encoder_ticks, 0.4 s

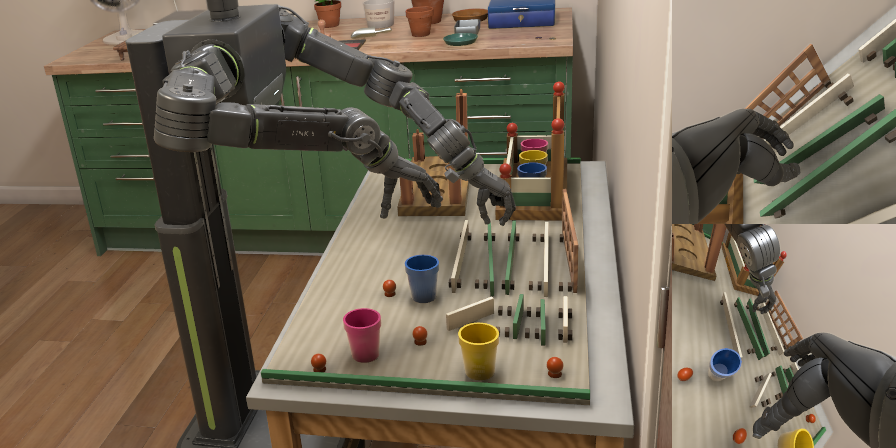R joints 111 75 -125 114 91 -38 -3, 481 -281 263, 0 0 -100, 77 64 0, 81, tips 13 -10 103, 18 89 104, 3 90 105, -11 90 102, -24 88 86. L joints 63 7 -85 64 30 -67 75, 614 -15 112, -2 -1 -100, -99 -11 2, 18, tips 13 -24 105, 20 -55 105, 6 -55 105, -8 -33 56, -18 -33 50. Torso joints 795. Base. Camera 780 -1673 910, -27 86 -43, 96 26 -10
3316,2902,627,3349,3087,1619,2008,81,13,-10,103,18,89,104,3,90,105,-11,90,102,-24,88,86,2762,2123,1083,2772,2387,1288,2902,18,13,-24,105,20,-55,105,6,-55,105,-8,-33,56,-18,-33,50,795,0,0,2048

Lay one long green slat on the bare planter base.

3314,2901,626,3348,3086,1621,2009,81,13,-10,103,18,89,104,3,90,105,-11,90,102,-24,88,86,2725,2070,1058,2696,2351,1334,2932,18,13,-24,105,20,-55,105,5,-55,106,-9,-34,56,-18,-33,51,796,0,0,2048
